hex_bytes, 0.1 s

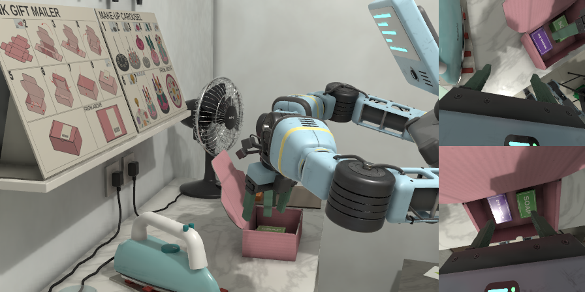R 135 454 1461, -2 100 1, 21 0 98, 77. L 105 402 1264, -15 94 30, 84 -3 54, 85. Base. Camera 558, 0 20 98, 100 -1 0

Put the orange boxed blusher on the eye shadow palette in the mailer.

8119897F77F18888024C780080080080080080039D800800800
